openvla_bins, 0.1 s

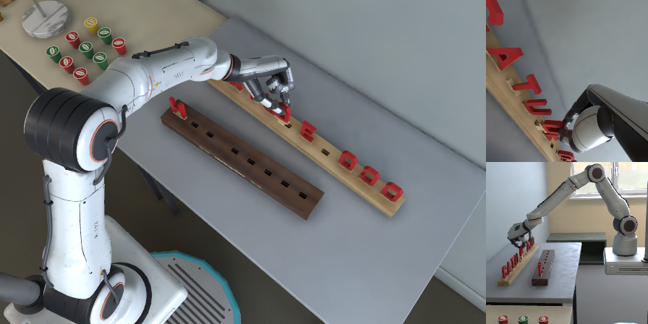R 109 -159 1068, 52 68 51, 66 -70 26, 0, tips 21 51 177, 23 78 179, 9 64 90, -14 60 80, -31 59 73. Base. Camera 1035, -2 -43 -90

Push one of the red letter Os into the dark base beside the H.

111 128 127 128 128 128 0 128 128 128 128 128 128 128 128 128 128 128 128 128 128 128 128 128 128
